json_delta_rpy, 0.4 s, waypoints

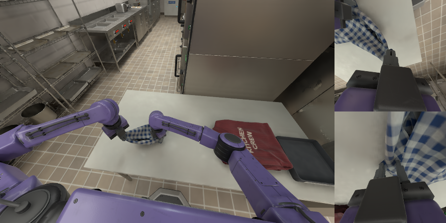R 451 110 22, 0 0 -100, 69 73 0, 33. L 358 272 172, 0 -1 -100, -83 56 0, 2. Base. Head 8 50. Camera 127 11 691, 64 9 -77, 14 -99 0

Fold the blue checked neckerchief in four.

{"right": {"position": {"x": 0.4, "y": -0.2, "z": -3.3}, "rotation": {"roll": 0.1, "pitch": -0.1, "yaw": 0.0}, "grip": 0.32}, "left": {"position": {"x": 0.0, "y": -0.3, "z": 0.1}, "rotation": {"roll": 0.1, "pitch": 0.0, "yaw": 0.0}, "grip": 0.00}}
